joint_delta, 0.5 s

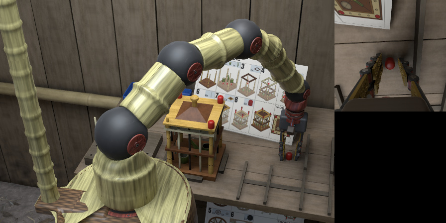R joints 36 60 23 58 0 39 -32, 610 -422 22, -1 0 -100, -7 -100 0, 37. Torso joints 373. Base. Camera -889 -359 1261, 79 20 -58, 22 -97 -4

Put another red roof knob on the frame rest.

R499498502503500498501500 B500500500
